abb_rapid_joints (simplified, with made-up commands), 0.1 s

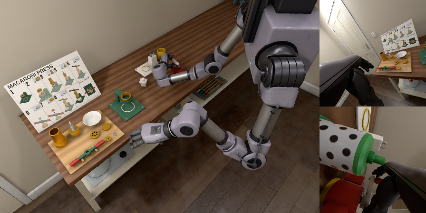R joints 19 -1 51 -74 -100 40, 398 -428 918, -75 -57 -34, 57 -81 9, 96, tips 14 -12 123, 26 106 124, 5 106 125, -11 41 64, -27 38 58. L joints -2 16 135 12 -78 14, 471 297 1083, 28 -8 -96, -96 -2 -28, 96, tips 15 12 123, 26 -105 124, 5 -106 125, -16 -106 122, -40 -102 103. Torso joints 641. Base. Camera 350 791 1854, 8 -65 -75, -100 -9 -3
T_ROB_R: MoveAbsJ [18.5,-0.8,51.4,-73.5,-99.8,40.0], v10, fine, tool0;
T_ROB_R: g_MoveTo 96.0;
T_ROB_R: Set_thumb [14.5,-12.2,122.7];
T_ROB_R: Set_index [25.9,105.7,124.3];
T_ROB_R: Set_middle [5.0,106.4,125.0];
T_ROB_R: Set_ring [-11.4,40.9,63.7];
T_ROB_R: Set_little [-27.1,37.6,58.4];
T_ROB_L: MoveAbsJ [-1.8,15.7,134.5,11.9,-77.9,14.4], v10, fine, tool0;
T_ROB_L: g_MoveTo 96.0;
T_ROB_L: Set_thumb [15.0,12.0,123.1];
T_ROB_L: Set_index [25.9,-105.4,124.4];
T_ROB_L: Set_middle [5.0,-106.2,125.3];
T_ROB_L: Set_ring [-16.1,-106.4,121.7];
T_ROB_L: Set_little [-39.7,-102.0,103.2];
Set_torso [641.3];
Set_base [0.0,0.0,0.0];

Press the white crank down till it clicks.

T_ROB_R: Set_thumb [14.6,-12.3,122.6];
T_ROB_R: Set_index [25.9,105.9,124.2];
T_ROB_R: Set_middle [5.0,106.2,125.1];
T_ROB_R: Set_ring [-11.5,40.0,65.8];
T_ROB_R: Set_little [-27.6,37.5,58.7];
Set_base [-0.1,-0.2,0.0];
